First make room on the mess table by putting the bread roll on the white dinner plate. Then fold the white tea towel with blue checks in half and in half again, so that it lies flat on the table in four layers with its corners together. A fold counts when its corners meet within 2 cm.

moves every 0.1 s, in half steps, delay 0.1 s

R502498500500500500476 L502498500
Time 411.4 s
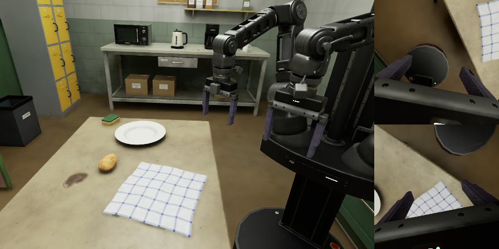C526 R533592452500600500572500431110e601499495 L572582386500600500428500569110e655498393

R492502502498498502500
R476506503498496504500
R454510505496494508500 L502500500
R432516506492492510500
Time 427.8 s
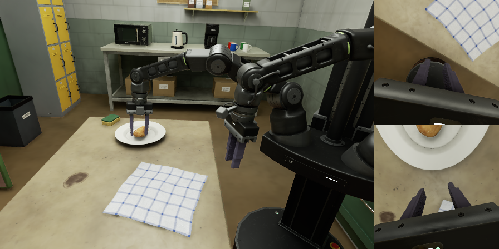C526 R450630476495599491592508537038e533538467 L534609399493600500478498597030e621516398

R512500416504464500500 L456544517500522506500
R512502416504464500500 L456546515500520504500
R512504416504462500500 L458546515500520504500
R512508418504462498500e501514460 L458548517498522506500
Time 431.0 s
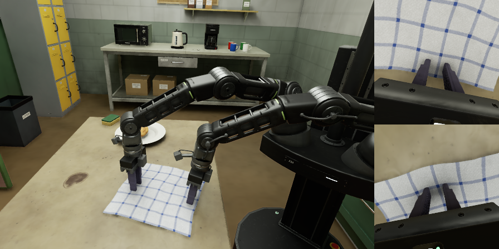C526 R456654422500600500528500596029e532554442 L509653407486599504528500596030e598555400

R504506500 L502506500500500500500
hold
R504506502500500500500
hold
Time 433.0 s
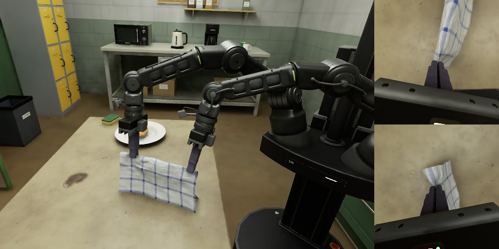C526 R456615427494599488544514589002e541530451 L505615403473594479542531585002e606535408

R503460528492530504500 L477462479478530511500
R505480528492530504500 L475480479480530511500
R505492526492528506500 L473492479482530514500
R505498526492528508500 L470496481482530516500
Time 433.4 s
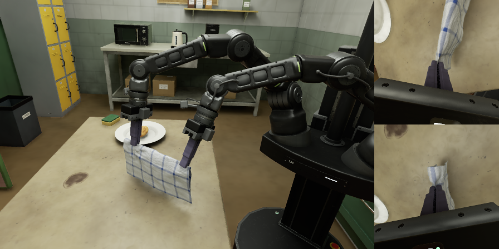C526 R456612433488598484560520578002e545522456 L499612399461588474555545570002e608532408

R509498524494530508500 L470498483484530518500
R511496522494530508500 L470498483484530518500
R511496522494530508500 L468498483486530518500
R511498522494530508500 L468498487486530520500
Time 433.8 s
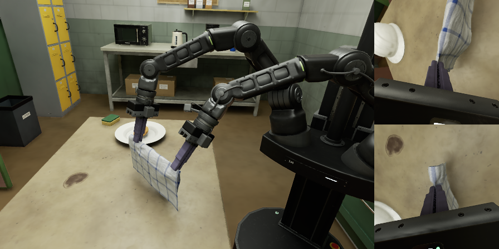C526 R458611438478596482574528561002e551515460 L492611395445579474562560550002e610529407

R511500520496530508500e524478503 L466498487487528520500
R514498518496530506500e522480497 L466496489492528516500
R514496516498530504500 L464500489494530512500
R514496516500530502500 L464500493498532508500
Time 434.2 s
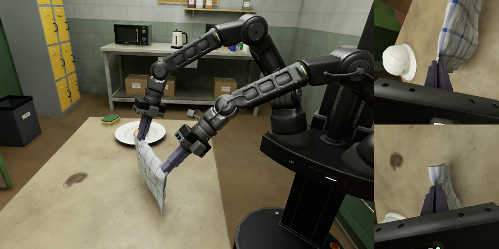C526 R460612442470594485585534541002e557510460 L484612393431570482564571531002e609530403

R516498514500528502500 L464498493500530502500
R518498512500528500500 L462496493500530500500
R516498512502528500500 L462496495500530502500
R514498508502524500500 L470498497502524502500
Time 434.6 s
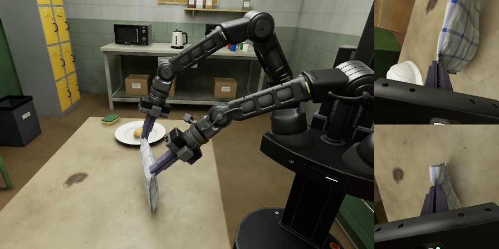C526 R463612445467594492592534521002e560508458 L475612392428570498569571515002e605539387

R512496504500518500500 L480496495502516502500
L492496498500508502500
R504498502500502500500
hold
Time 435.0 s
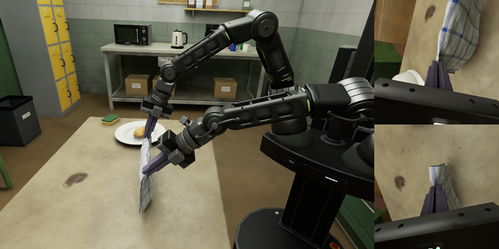C526 R464611446467594495593534514002e562508456 L472612391428569504569572510002e604545383

hold
hold
hold
R504498500
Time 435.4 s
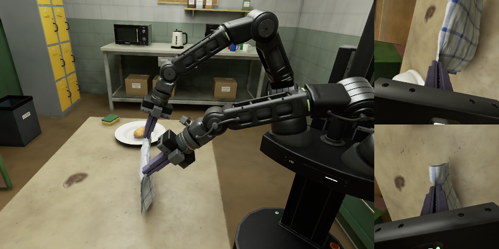C526 R464612446467594495593534514002e562508456 L472612391428569504569572510002e604545383

hold
hold
hold
hold
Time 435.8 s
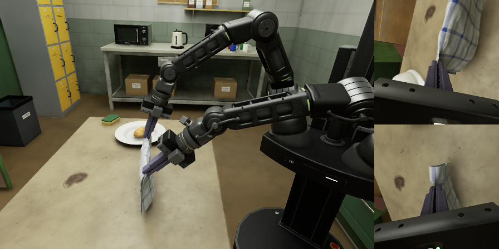C526 R464612446467594495593534514002e562508456 L472612391428569504569572510002e604545383

R514508502 L514508500
R528520505 L526518503502502500500
R542532507500502500500 L542532505502502494500
R552542507502502496500 L554544505502500486500
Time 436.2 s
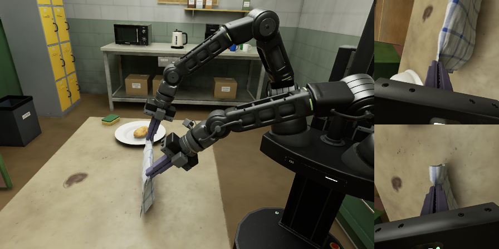C526 R469616447467594495593534513002e563506458 L477616392429570505570570510002e606541381

R560548508502500490500 L560550508503500478500
R562550510502500488500 L560550508503500472500
R560552510502500488500 L560552510505500470500
R562552510502500486500e492508490 L562552510505500470500
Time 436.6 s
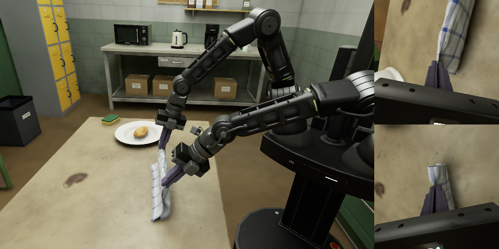C526 R482628448474596497595526514002e563506457 L489627394443582507582556512002e607540380

R562552510500500486500e490510490 L562552508505500470500
R562550510500500486500 L562552508505500470500
R562550510502500486500 L562550508505500470500
R562548510502500488500 L562550508503500470500
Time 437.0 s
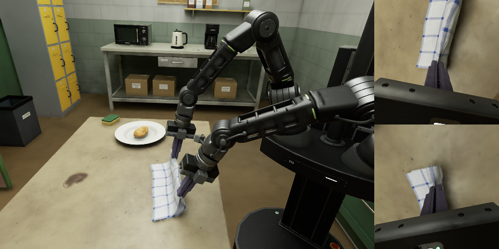C526 R495640450484599498598516514002e561508456 L503639396463592510592536514002e606544378

R564546510502500488500 L564548510503500470500
R564542510502500486500 L564544510505502470500
R556534507502500486500 L558534507505500470500
R548526505502500488500 L548526505505500472500
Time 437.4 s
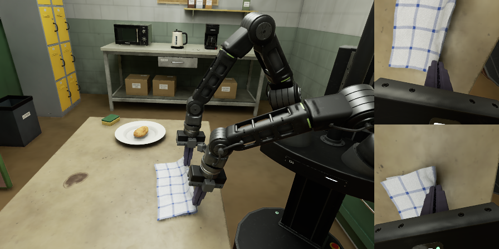C526 R509650452495600500599505514002e558510455 L517650398487598514598511514002e604549378

R536516505502500490500 L536516505503500476500
R526508505500500492528 L526510505502500482528
R516502502 L516502502
R506496500 L508498500
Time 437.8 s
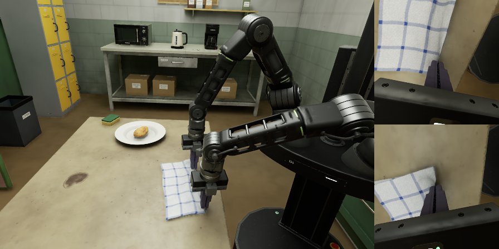C526 R513652453500600500599500514002e557511454 L521652399498599515599500514002e602554380

hold
L502498500
hold
hold
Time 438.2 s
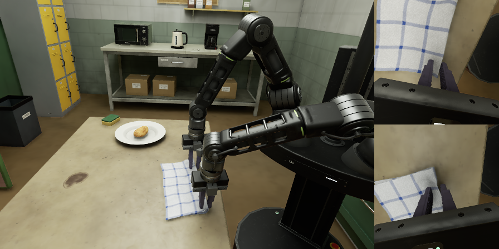C526 R513652453500600500599500514029e558511454 L521652398498599515599500514027e602554380

hold
hold
R502492500 L502494500
R502488500 L502488500
R502482500500492500500 L504484500500492500500
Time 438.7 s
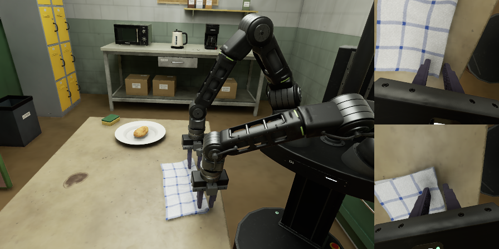C526 R513651453500600500599500514030e558510455 L521651398498599515599500514030e602553380

R502476500500484500500 L504480500500484500500
R498472498500474500500 L504474502500474500500
R494468496500466500500 L504472504500466500500
R488466494500464500500 L506468506500464500500
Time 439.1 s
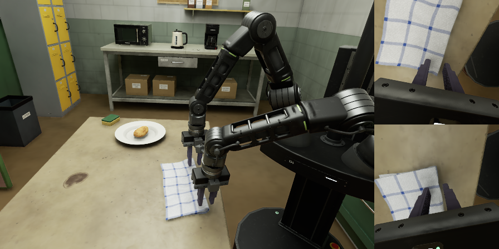C526 R513646453500600500596500529030e561508458 L522647399496599515596500529030e604548380

R482466492502464500500e508494506 L510464508500464500500
R472470485500464500500e502498498 L514466514500464500500
R468476481500462500500 L517470522500464500500
R464484481500462500500 L519480528500462500500
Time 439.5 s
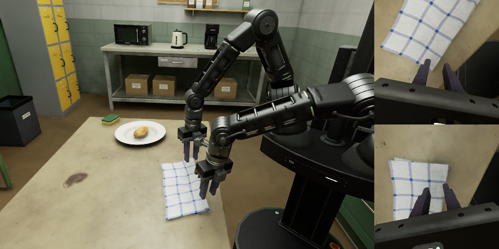C526 R507639450500600500584500555030e562507459 L523640401492599513584500555030e607538382

R462490481500464500500 L521488533500464500500
R463494479500464502500 L519492536500464498500
R465494477500464502500 L513494540500464498500
R465494475500464500500 L505494540500464500500
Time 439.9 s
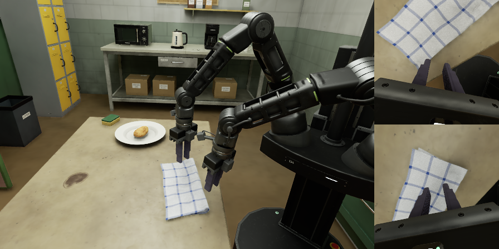C526 R499638446500600500565500576030e558510458 L527637409489599510565500576030e609532388

R465496473500464500500 L499496540500464500500
R469496471500464502500 L495498540500464500500
R471496467498464502500 L491500538500464500500
R473496465498464500500 L485498536500464500500
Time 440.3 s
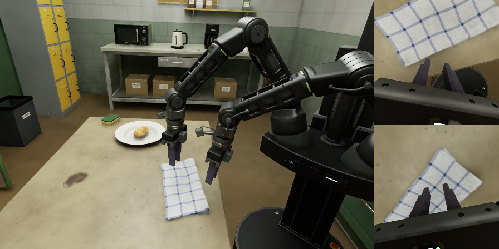C526 R491637439500600500541500591030e553514455 L526637418487599506541500591030e608531397

R477498463500464500500 L479500533500462500500
R483498462500464500500 L475502529500462502500
R489500460500464502500 L473504521500464502500
R499502464500464502500e494510482 L476504515500464500500
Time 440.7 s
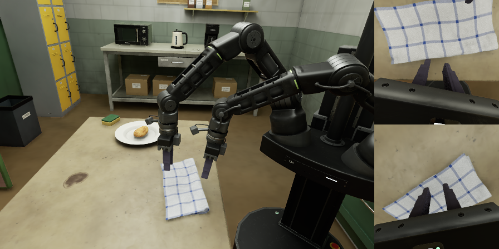C526 R486637431500600500514500599030e550518452 L521638425485599502514500599030e606536406

R509504470500466500500 L478502513500466500500
R517504478500472500500 L480502507500472500500
R520504487500480500500 L484502506500480502500
R518502492500490500500e500498512 L488500502500490502500
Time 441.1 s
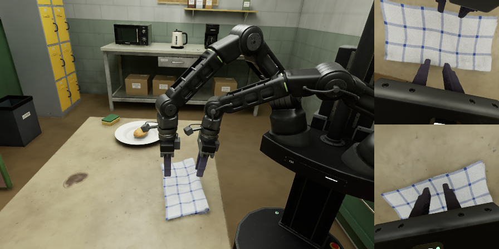C526 R487638425500600501490499600030e550518450 L515639427486599499490500599030e603542411

R514500496 L492500502
L496500502500500500500
R504498498
hold
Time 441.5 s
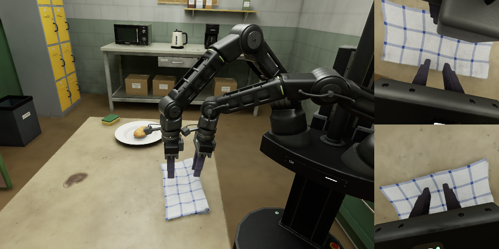C526 R489639424500600501488499599030e550518452 L513639428486599498487500599030e602545411

hold
R502502516498498502500 L500502484
R501508532 L497508466500498500500
R501514548500498500500e487502532 L493512448
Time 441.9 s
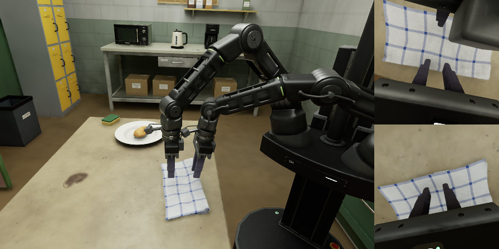C526 R489640428500600500487500599030e550518454 L513640424486599498487500599030e602545410

R499518558500496500500e483504546 L492516438500498502500
R496518564e485506550 L492518432500496502500
R500518564500496500500e487508550 L492518434
R500520564e487508550 L492518432
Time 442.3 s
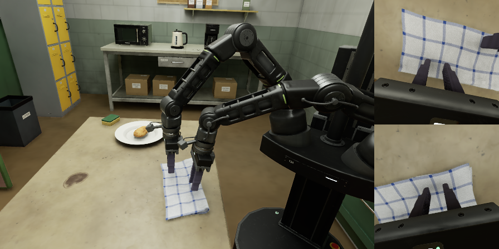C526 R489645441500600500484500599030e547519465 L510644410485599498485500599030e600548403

R498524560e485512546 L492520436500498500500
R499530544e483518534 L493528448
R501534526e482522520 L497536466
R502528512e484518512 L500530482498500502500
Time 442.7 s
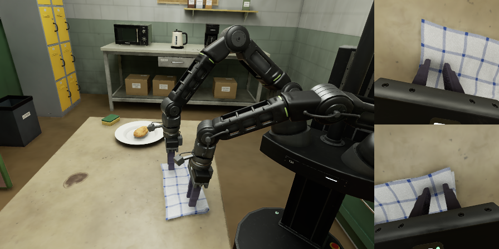C526 R488652451500600500484500599030e543522472 L509651398486599498484500599030e598555397

R502518504e488514506 L502518494
R502506500
hold
hold
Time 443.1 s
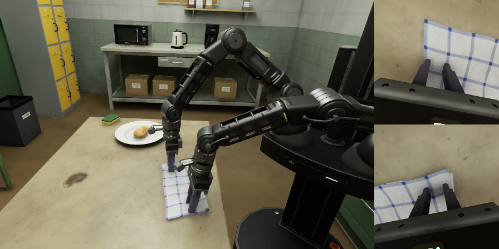C526 R488653452500600500484500599030e542523473 L508653397485599497484501599030e598556397

R502500500 L502498500
R504498502 L502496502
R512498508 L508496504
R518498514 L516496506
R514498512 L514496504
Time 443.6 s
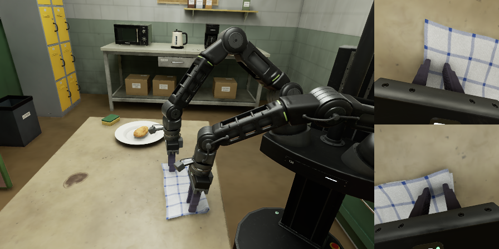C526 R490653453500600500484500599030e543522474 L510653398485599497484501599030e599553397

hold
hold
hold
R504482500 L502488500
R510468502 L504478500
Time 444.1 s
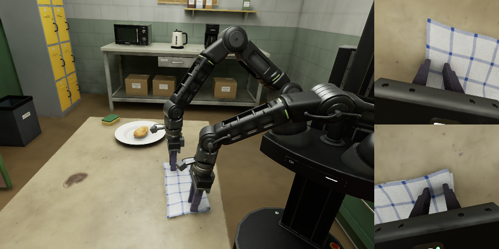C526 R490653454500600500484500599030e544521474 L510653398485599497484501599030e599552397

R528466507 L512472504
R550474511 L522472507
R562484514 L532478509
R566494514 L542488511
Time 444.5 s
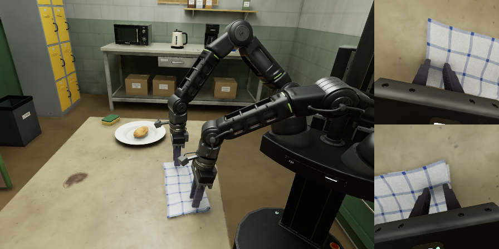C526 R499647456500600500484500599030e551514477 L514647400485599497484500599030e602544397

R566500514 L542500511
R564502514 L536508511
R548512511 L526512507
R530520507 L516514502
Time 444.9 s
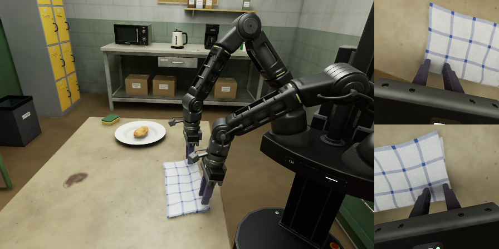C526 R511647459500600500484500599030e556511480 L521648402485599497484500599030e605538398

R520520503 L510514500
R516512500 L510512502
R516510502 L512510502
R514510502 L512508500
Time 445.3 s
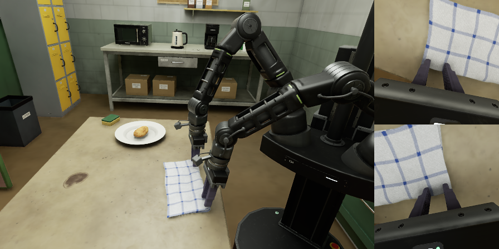C526 R515651459500600500484500599030e555511479 L523651402485599497484500599030e605538398

L506504500
R504500500
hold
hold
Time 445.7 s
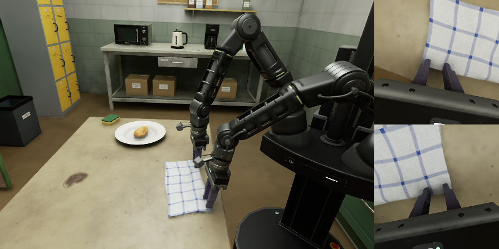C526 R516653460500600500484500599030e555512479 L524652402485599497484500599030e605538398

R502484500 L502488500
R498468498 L502478500
R488452492 L502466506
R472444485 L500460512
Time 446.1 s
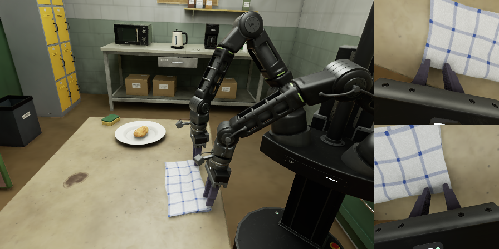C526 R515647459500600500484500599030e559509480 L524648403485599497484500599030e606535398

R451454475 L495458526
R433472462 L489462542
R429484452 L487474554
R435490444 L486486562502500498500
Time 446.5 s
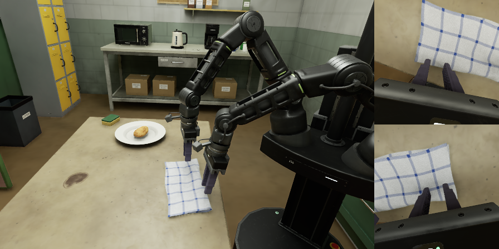C526 R501640451500600500484500599030e555511477 L521641411485599497484501599030e606534403

R456492431 L486490564
R474494421 L486492560
R488496422 L487494552
R496498426 L489494544
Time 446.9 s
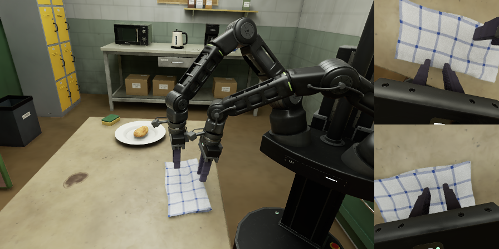C526 R494639433500600500484500599030e549516470 L517639425486599498484500599030e604539409

R499498442 L493496532
R501498462 L497496522
R502498482 L500496512
R502498494 L502498504
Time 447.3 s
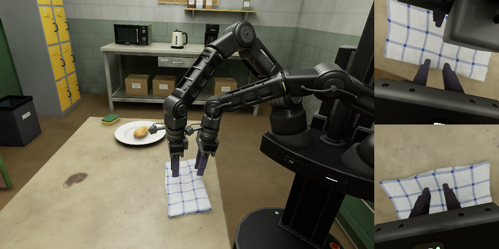C526 R493639426500600500484500599030e547518465 L516638429486599498484500599030e604541412

hold
hold
R502510502 L502512500500502500500
R502526504500502500500 L502526500
R500542504500504500500 L502542500500504502500
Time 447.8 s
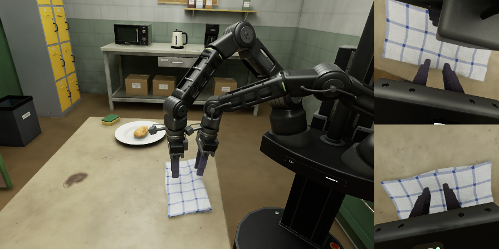C526 R493642426500600500484500599030e546519464 L516642429486599498485500599030e603543412

R500550504500504500500 L500548502
R502546502 L502546502
R502538502 L502536502
R502524502 L504526500
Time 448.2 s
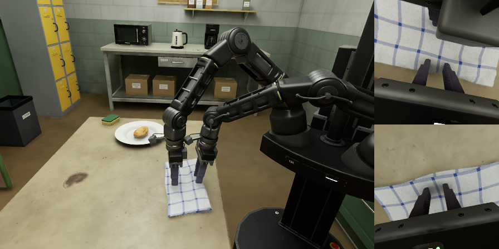C526 R493651426501600500486500599030e542525462 L516651430485599498486500599030e601548413

R502512500 L502514500
R504504500
L504504500
hold
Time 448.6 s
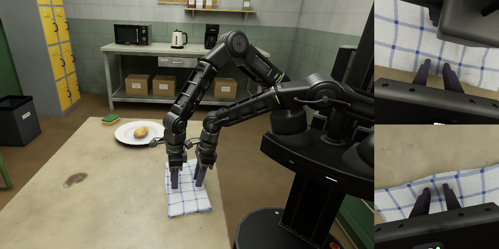C526 R493653426500600500486500599030e541525462 L516653430485599498486500599030e601549413

R504504500500500500490 L504504500500500500490
R504504500500500500490 L504504500500500500490
R504504500500500500490 L504504500500500500490
hold
R504504500500500500490 L504504502500502498490
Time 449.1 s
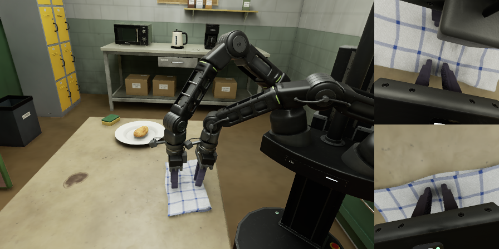C526 R493653426500600500486500599017e541525462 L516653430485599498486500599017e601549413

R504504500500500500490 L504504502500502498490
R504504500500500500493 L504504500500500500493
R504504500500500500494 L504504500500500500494
hold
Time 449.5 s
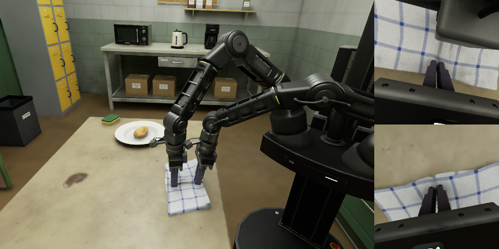C526 R493653426499600500486500599004e541525462 L516653430485599498487500599003e601549413

R504504502
hold
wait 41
R504490502 L504490500
R504474502 L504474500
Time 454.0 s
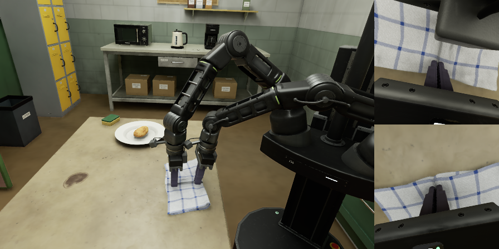C526 R493653427500600500486500599002e542525462 L516653430485599498487500599003e601549413

R504466500500500500495 L502466502
R504468500 L504470500
R502480500 L504482500
hold
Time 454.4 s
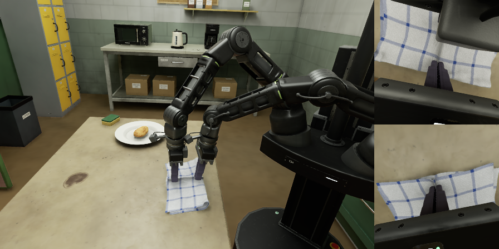C526 R493647427500600500486500599002e544522464 L516647430485599498487500599003e602546413

L502498500
hold
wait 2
R502502498500500500540 L502500500500498502540
R502506498500500500540 L502502500498498502540
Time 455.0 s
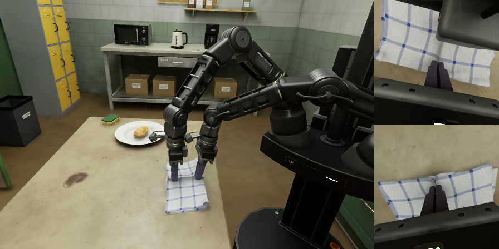C526 R493648426500600500486500599002e544522463 L516647430485599498486500599003e602545413

R502506498500500500540 L502504500498500500540
R502506500500500500540 L502506500500500500540
R502506500500500500540 L504506500500500500540
R504508500500500500540 L504508500500500500540
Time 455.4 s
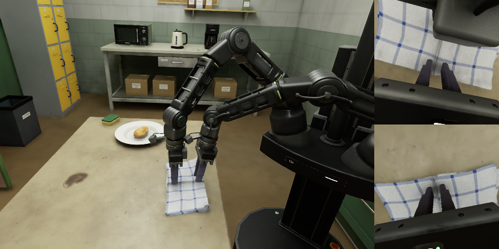C526 R493649426500600500486500599026e543523463 L516649430485599498486500599032e602546413

R504510502500500500540 L502510500500500500538
R502510502500500500535 L502510498
R502510500 L502510500
R502512498 L502512500
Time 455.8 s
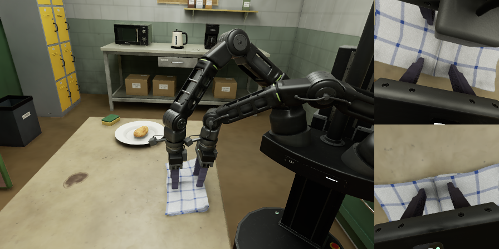C526 R493652426500600500486500599064e542524462 L516652430485599498486500599070e601548413

R502512500 L502512500
R502508500500500500540 L502510500500500500540
R502504500500500500540
hold
